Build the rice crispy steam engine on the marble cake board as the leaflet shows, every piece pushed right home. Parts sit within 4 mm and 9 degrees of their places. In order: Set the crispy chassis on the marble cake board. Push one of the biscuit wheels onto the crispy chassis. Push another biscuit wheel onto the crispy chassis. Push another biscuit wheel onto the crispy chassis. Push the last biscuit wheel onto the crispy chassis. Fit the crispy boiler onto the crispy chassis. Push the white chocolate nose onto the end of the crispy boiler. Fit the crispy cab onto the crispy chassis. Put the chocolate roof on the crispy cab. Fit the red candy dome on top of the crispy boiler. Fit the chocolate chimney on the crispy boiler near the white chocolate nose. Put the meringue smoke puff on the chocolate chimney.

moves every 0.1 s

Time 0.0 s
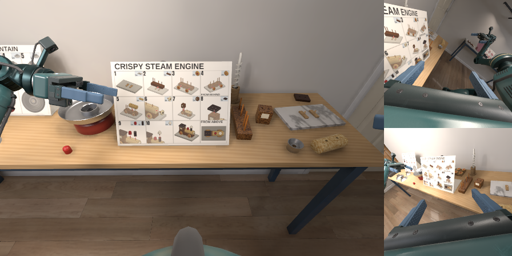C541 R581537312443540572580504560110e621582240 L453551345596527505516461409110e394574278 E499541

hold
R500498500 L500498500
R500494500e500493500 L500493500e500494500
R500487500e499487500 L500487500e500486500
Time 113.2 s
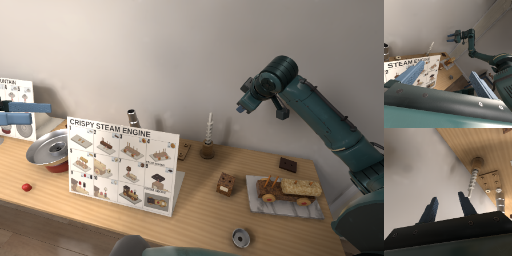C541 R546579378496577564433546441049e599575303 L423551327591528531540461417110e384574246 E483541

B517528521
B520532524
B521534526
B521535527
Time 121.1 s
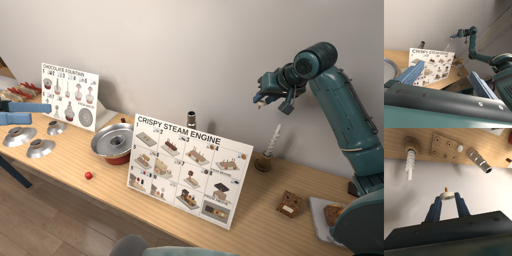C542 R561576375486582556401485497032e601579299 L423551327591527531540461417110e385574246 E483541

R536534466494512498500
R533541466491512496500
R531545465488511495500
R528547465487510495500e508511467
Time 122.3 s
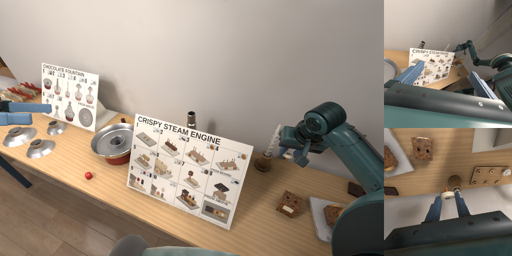C542 R582609349509594533404500527032e611587270 L423551327591527531540461417110e385574246 E483541

B499497491
B497493475
B496488457
B494483444
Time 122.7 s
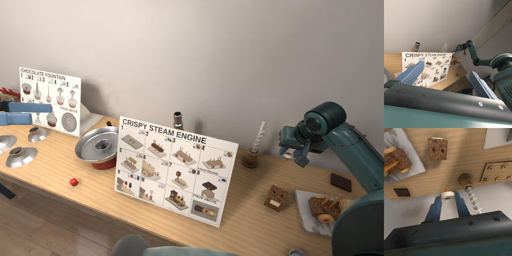C541 R582609349509594533404500527032e609587272 L423551327591527531540461417110e384574244 E483541

B493481436
B493480432
B493481435
B494483443
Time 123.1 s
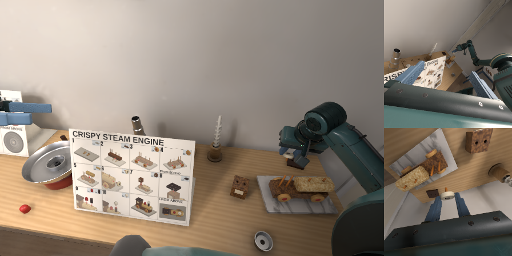C542 R582609349509594533404500527032e608587272 L423551327591527531540461417110e383574244 E483541

B495487456
B498493473
R498499500 B500497487
B504496487
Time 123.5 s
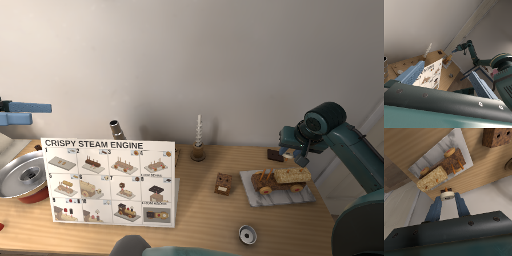C541 R582609349509594533404500527032e610587270 L423551327591527531540461417110e385574246 E483541

B509490474
B514483456
B517478442
B519474433
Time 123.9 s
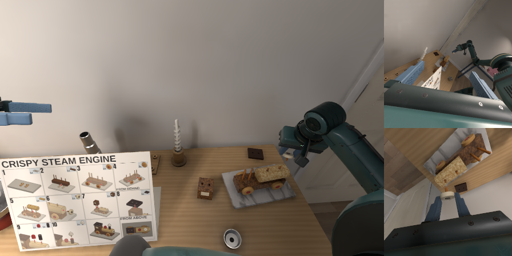C542 R582609349509594533404500527032e609587271 L423551327591527531540461417110e383574242 E483541

B519474432
B519475436
B516479445
B512485459
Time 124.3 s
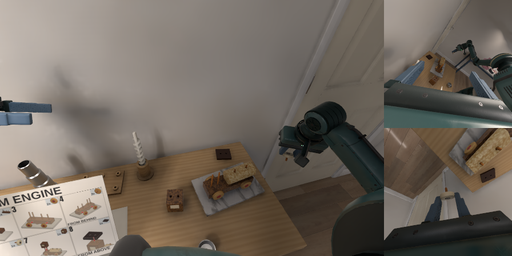C542 R582610349509594533404500527032e609587271 L423551327591527531540461417110e384574243 E483541

B507491475
hold
hold
hold
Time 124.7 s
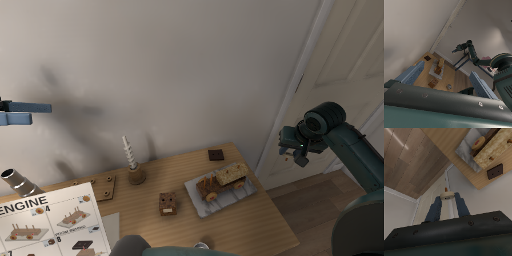C541 R582609349509594533404500527032e611587270 L423551327591527531540461417110e385574247 E483541

hold
hold
hold
hold
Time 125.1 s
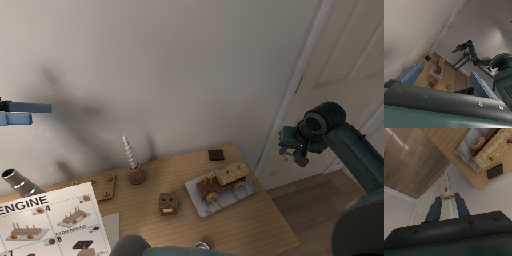C542 R582609349509594533404500527032e611587270 L423551327591527531540461417110e385574246 E483541

R496508504499502505500
R492518509497505511500
R488523511495509518500
R486524512493512523500
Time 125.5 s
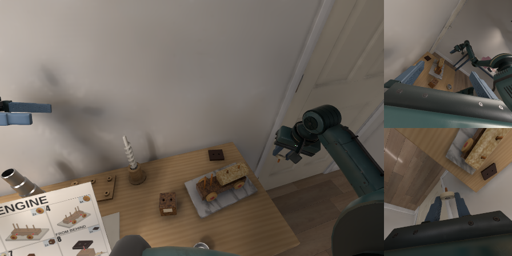C542 R578617353493596527408483536032e606591271 L423551327591527531540461417110e385574246 E483541

R486523512491513526500
R487521511489513527500
R487520511487513527500
R486520510486513526500
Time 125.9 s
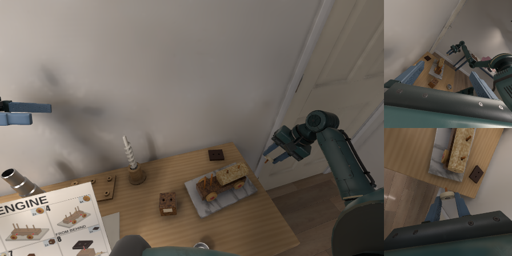C542 R573625357464592516426461554032e597596276 L423551327591527531540461417110e385574246 E483541

R486520509484512525500
R486520508483511524500
R485520506482510522500
R485521504483508519500
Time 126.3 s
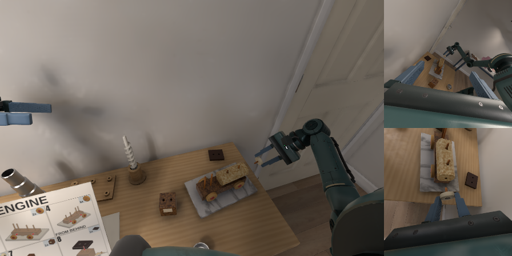C542 R567633361435576503451456575032e589597285 L423551327591527531540461417110e385574246 E483541

R486519501486506514500
R487516498490504509500
R490510497495502504500
R494504498
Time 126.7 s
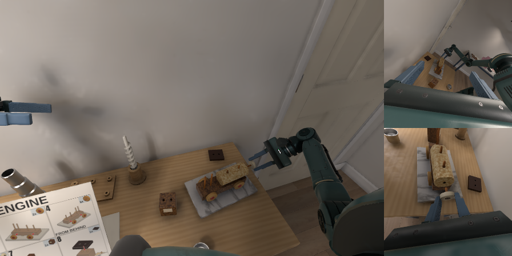C542 R562640361424565496463461584032e585597290 L423551327591527531540461417110e385574246 E483541

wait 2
R500500500
hold
R499500500
hold
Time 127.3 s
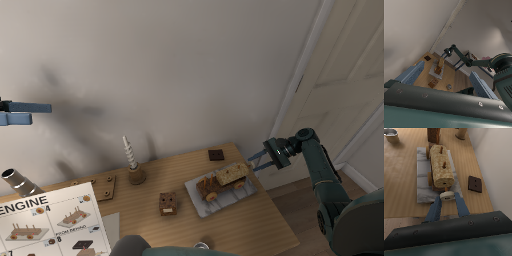C542 R561640360425566497463461584032e585597289 L423551327591527531540461417110e385574246 E483541

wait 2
R499500499
R497500498500499500500
R496500497
R495500497
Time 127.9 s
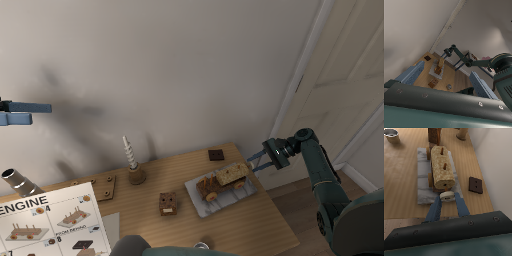C542 R560640360425566496462461584032e584598289 L423551327591527531540461417110e385574246 E483541

R495500497
R495500497
R495500497
R495500498
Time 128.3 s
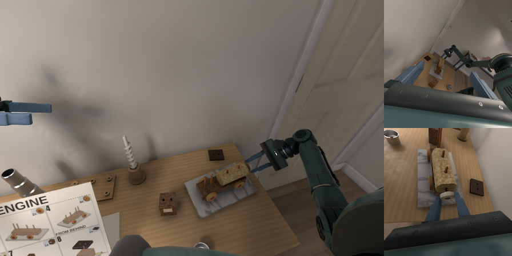C542 R558640358425566496462461584032e584599287 L423551327591527531540461417110e385574246 E483541

R495500498
R495500497
R494500497
R494500497
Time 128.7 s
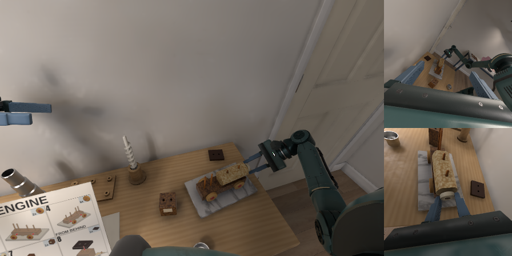C542 R555640357425566496462461584032e583600285 L423551327591527531540461417110e385574246 E483541

R495500498
R495500498
R495500498
R500500500
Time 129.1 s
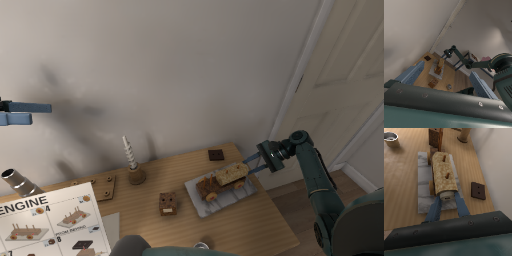C542 R554640357425566496462461584032e582601284 L423551327591527531540461417110e385574246 E483541

hold
hold
hold
hold
hold
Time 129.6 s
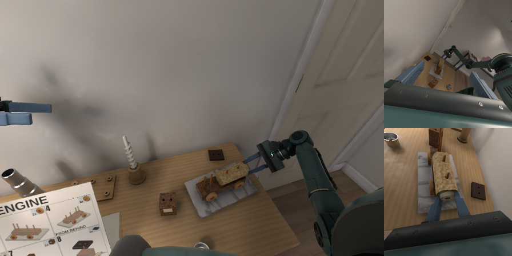C542 R554640357425566496462461584032e582601285 L423551327591527531540461417110e385574246 E483541

R500500500500500500514
hold
hold
hold
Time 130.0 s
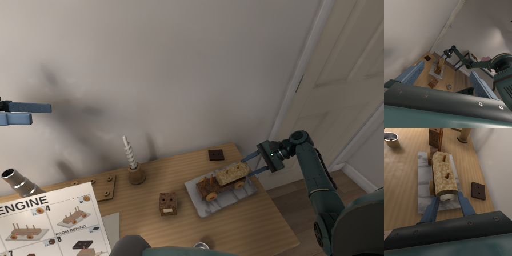C542 R554640357425566496462461584046e582601285 L423551327591527531540461417110e385574246 E483541

hold
R505494500501499500500
R511486501502498500500
R514475502506496499500
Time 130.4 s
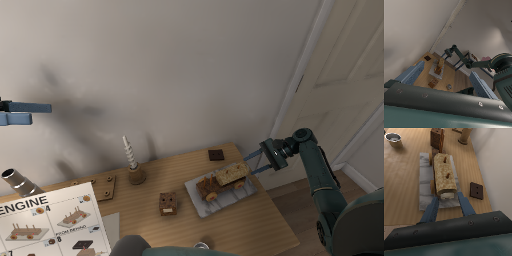C542 R556637357425566496461460583046e584600285 L423551327591527531540461417110e385574246 E483541

R513465503510493497500e520491498
R505459502516489496500e528488495
R495457501521486495500e525489494
R483460498524482494500
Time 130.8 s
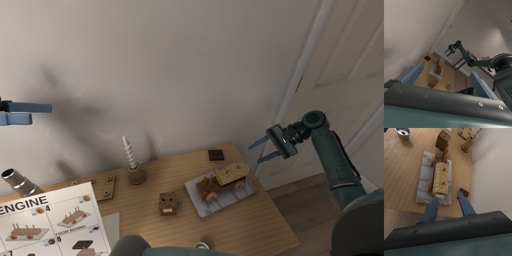C542 R558621357429570500447446565046e593596283 L423551327591527531540461417110e385574246 E483541

R474464495524480494528
R467470491523479494500
R463474488522477494500
R460480486521476494500
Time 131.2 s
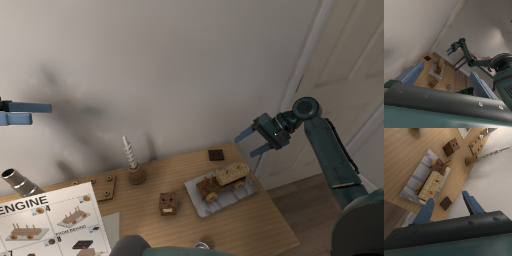C542 R543607353436577504425437519073e594596283 L423551327591527531540461417110e385574246 E483541

R458484484521475493500
R457489483520475493500
R456492483518474493500
R455496483518473493500
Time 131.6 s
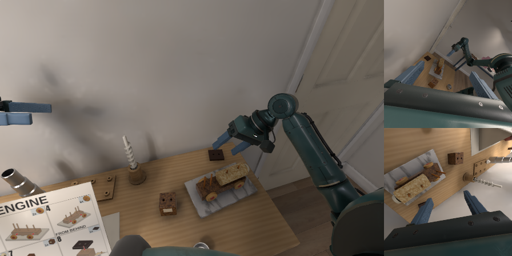C542 R525602346443582505420447472074e591595287 L423551327591527531540461417110e385574246 E483541

R454499482517473493500
R454502482517473494500
R455505482516473493500
R456509482515472493500
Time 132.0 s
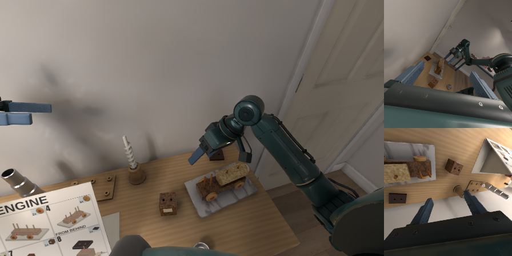C542 R506604338451587504435467431074e584595294 L423551327591527531540461417110e385574246 E483541

R458512483514472493500e474501514
R461517483513471492500
R465521483512471491500
R471526483510471490500
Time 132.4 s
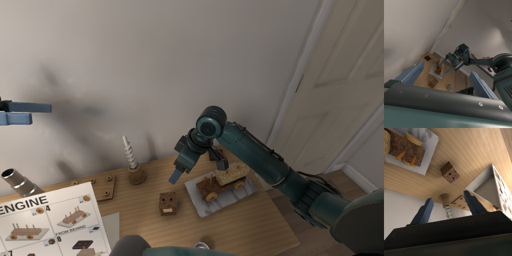C542 R490612331461592502468488406074e573595300 L423551327591527531540461417110e385574246 E483541

R478530484508473489500
R485534486507475489500
R491535488505478490500
R495533491503484492500
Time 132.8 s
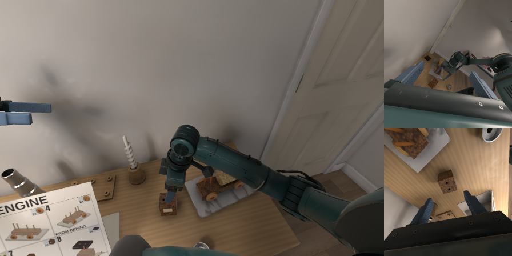C542 R484626325477597499502500400074e566594302 L423551327591527531540461417110e385574246 E483541

R496529495502490495500
R497522498501495497500
R499515499
R499508499
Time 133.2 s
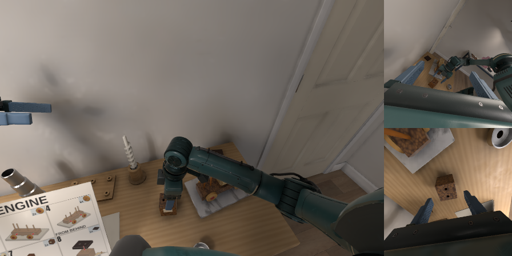C542 R483634325480598499509501400074e564595302 L423551327591527531540461417110e385574246 E483541

hold
R499502500
hold
hold
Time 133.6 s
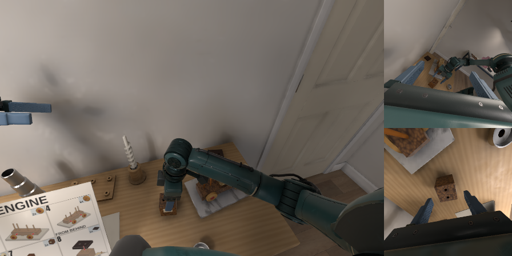C542 R483635325480598499508501400074e564595301 L423551327591527531540461417110e385574246 E483541

hold
hold
R500509501
R499519502
R498526502499499500500
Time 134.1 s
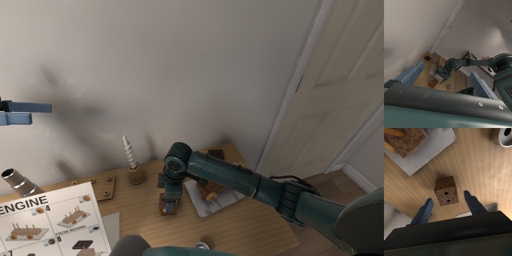C542 R482640325480598499509500400074e564596300 L423551327591527531540461417110e385574246 E483541

R497525502
R497521501
R498515500
R499508500
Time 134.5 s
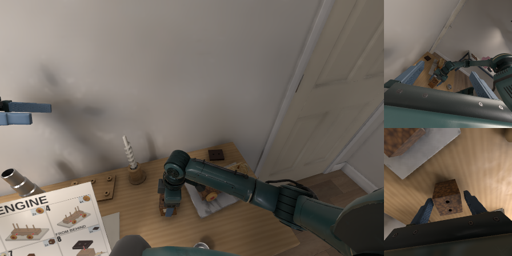C542 R481648325480598498509500400074e562597299 L423551327591527531540461417110e385574246 E483541

hold
hold
R500499500500500500494
hold
R500500500500500500494
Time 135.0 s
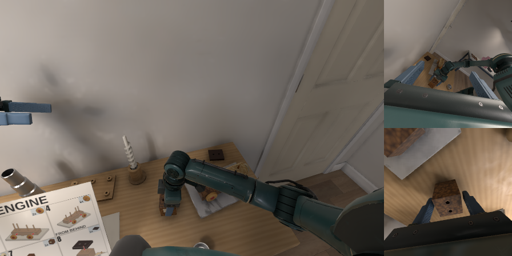C542 R481648325480598498509500400068e562598299 L423551327591527531540461417110e385574246 E483541

hold
R500500500500500500494
hold
R500500500500500500494
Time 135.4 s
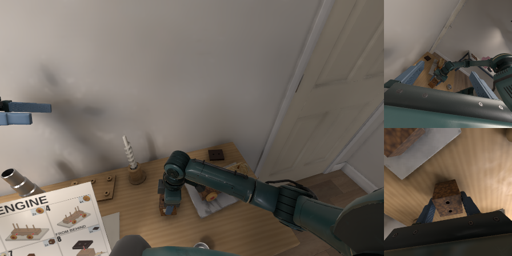C542 R481648325480598498509500400058e562598299 L423551327591527531540461417110e385574246 E483541

hold
R500500500500500500494
hold
hold
hold
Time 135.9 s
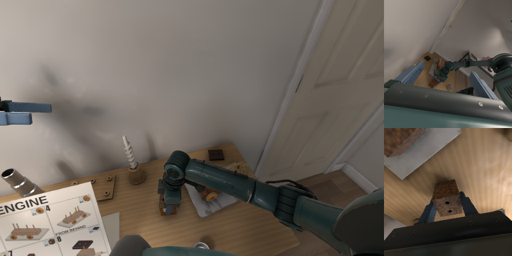C542 R481648325480598498509500400052e562598299 L423551327591527531540461417110e385574246 E483541

R500491500500500500494
R502480501500499500500
R507467504500497500500
R513458506500495501500
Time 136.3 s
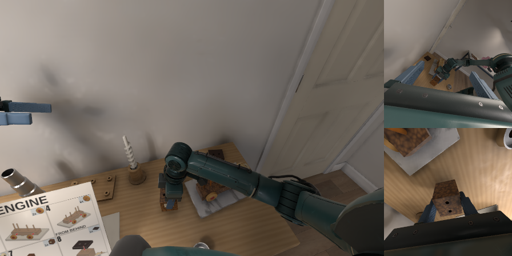C542 R483638326480598498512500401052e564596301 L423551327591527531540461417110e385574246 E483541

R518451511501493502500
R523447516502490504500
R524447523504489507500
R525449527506490509500
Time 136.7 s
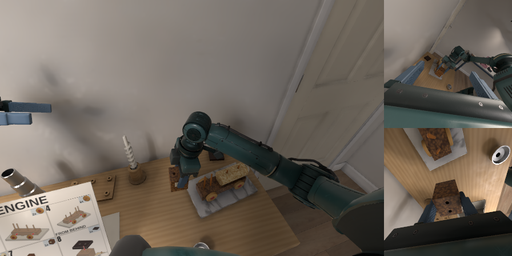C542 R493617334473596499526506403052e572588307 L423551327591527531540461417110e385574246 E483541

R529456527506490508500
R534466525504490505500
R539484515501492498500
R541500505498494493500
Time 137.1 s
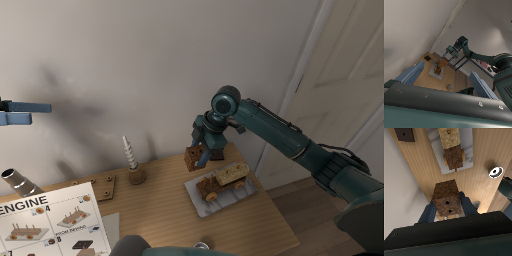C542 R508605342471596499538511408052e584580309 L423551327591527531540461417110e385574246 E483541

R535511496495495490500
R526516493495497490500
R513515495497499494500
R506511498498500497500
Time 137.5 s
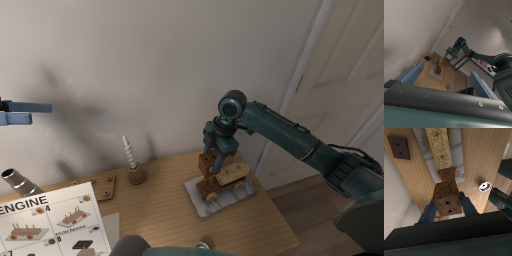C542 R517611340481598492541501409052e590579307 L423551327591527531540461417110e385574246 E483541

R502506499
hold
R499501500
hold
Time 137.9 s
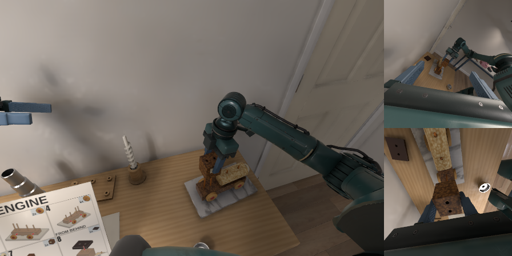C542 R517613340482598492541500409052e590579307 L423551327591527531540461417110e385574246 E483541

hold
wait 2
R500500499
R499502498
R499504497501499499500
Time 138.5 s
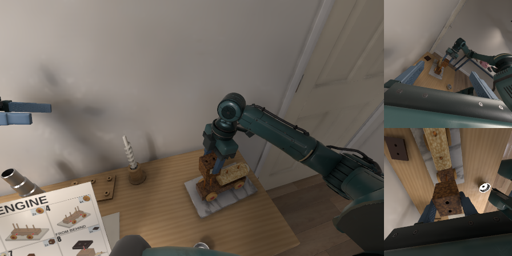C542 R517613339482598492542500409052e589579307 L423551327591527531540461417110e385574246 E483541

R499505498
R499506499
R500506500
R500506500
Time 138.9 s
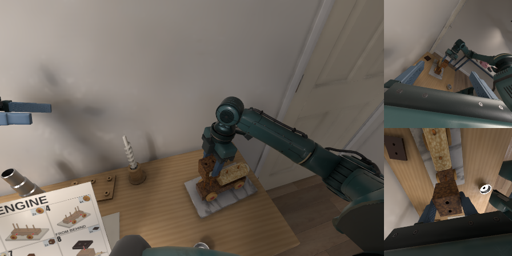C542 R517616339483598493542501409052e589580306 L423551327591527531540461417110e385574246 E483541

R500505500
R500506500
R501506500
R501505500
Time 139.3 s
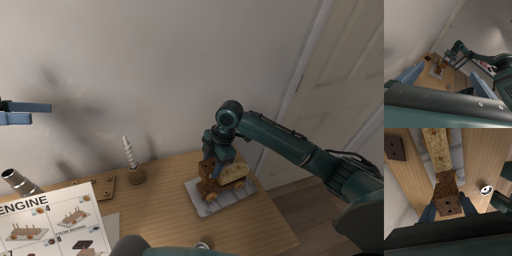C542 R517618339483598493542501409052e589581306 L423551327591527531540461417110e385574246 E483541

R500503500
hold
hold
hold
R500507500
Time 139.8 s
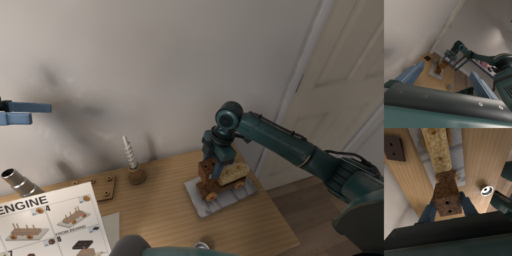C542 R517619339483598493542501409052e590581305 L423551327591527531540461417110e385574246 E483541

R501514500
R501519500
R501520500
R501521500
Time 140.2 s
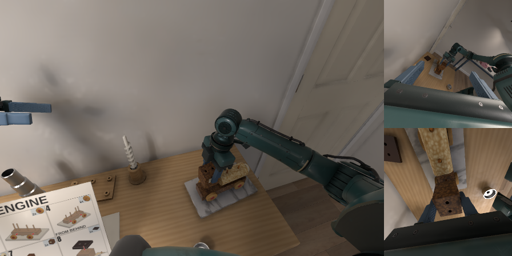C542 R517626339482598492542500409052e590583303 L423551327591527531540461417110e385574246 E483541

R501520500
R501518500
R501516500
R501512500500499500500
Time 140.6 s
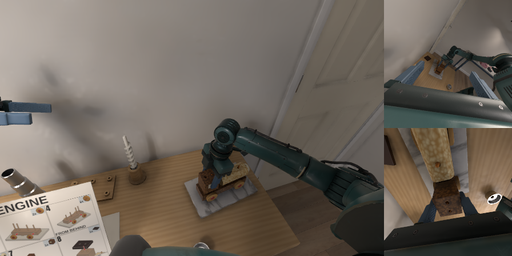C542 R517634339482598492542500409052e589585302 L423551327591527531540461417110e385574246 E483541

R501508500
hold
hold
hold
R500501500500500500514
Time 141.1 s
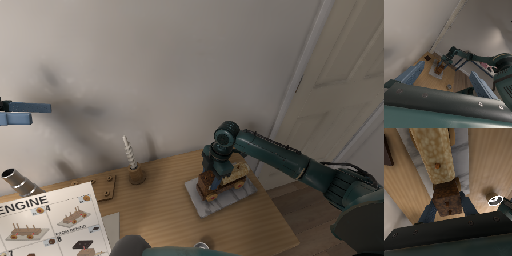C541 R517635339482598492543501410052e589585301 L423551327591527531540461417110e385574246 E483541

R500499500
R502490501
R504479503
R507472510503496500500
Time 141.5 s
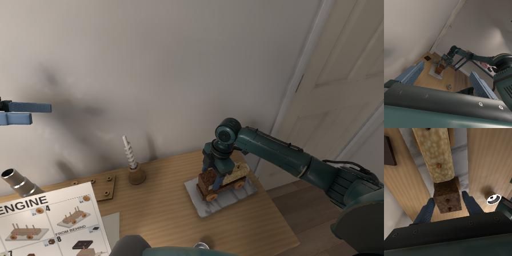C542 R518631339482598492543500410066e590584302 L423551327591527531540461417110e385574246 E483541

R509471517505490499522
R511479526508483498500
R513489533511477497500
R513499537514474496500
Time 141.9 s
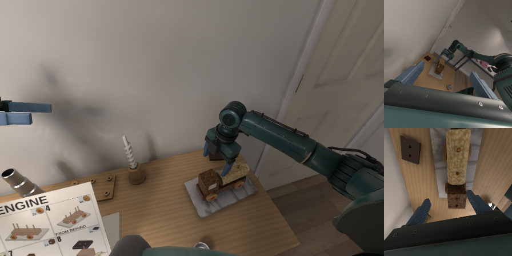C542 R523622349486599499562509422088e591578306 L423551327591527531540461417110e385574246 E483541

R513506539515471495500
R512513538514470494500
R511516538514470492500
R510519536514471491500
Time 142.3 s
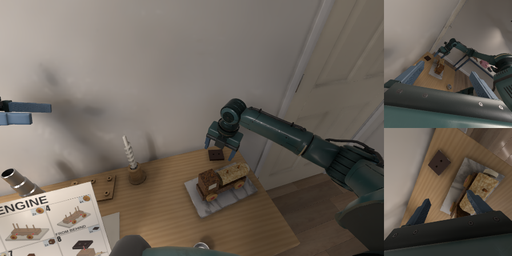C542 R528627366492599515590514458088e590575310 L423551327591527531540461417110e385574246 E483541

R509521534513472491500
R508524531512473490500
R506527528510477490500
R504528522507484493500
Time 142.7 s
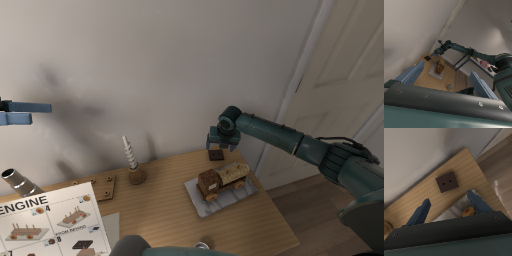C542 R531637379497596528600504497088e586575312 L423551327591527531540461417110e385574246 E483541

R502526516505490496500
R501520509503495498500
R500513504
R499507502
